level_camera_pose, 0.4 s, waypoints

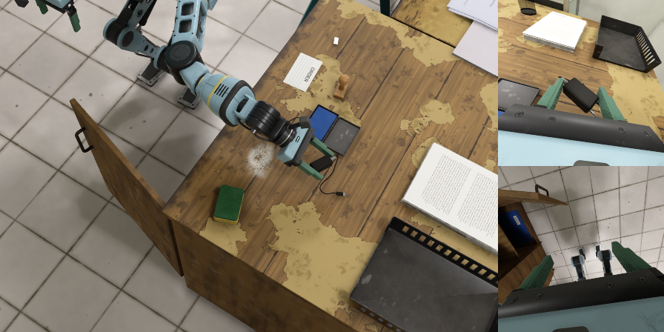R -502 1326 1143, 0 100 0, -85 0 53, 110. L 241 1370 703, 79 48 -38, -44 2 -90, 63. Camera 2216, 3 89 45, 100 -3 0
R375832536500600500415500553110 L560842426579548462456502410063

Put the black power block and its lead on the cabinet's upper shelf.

R374832536 L559837428579548463456502410054
